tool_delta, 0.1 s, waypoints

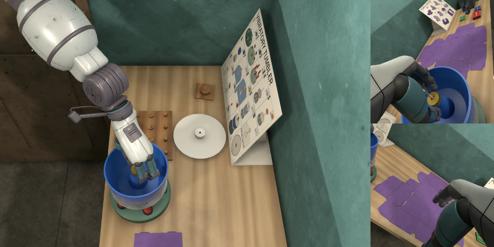R -202 891 94, 0 100 -1, 100 0 8, 119, tips 21 -14 152, 30 130 154, 6 130 154. L -97 921 467, 2 100 -3, -67 3 74, 37, tips 21 -29 153, 34 -87 155, 9 -87 155. Base. Camera 1098, 3 83 55, 100 -3 0

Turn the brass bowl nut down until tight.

R500500500500501500500t500500500i500500500m500500500 L501501501500498473501t500500500i500499500m500499500 B500500500
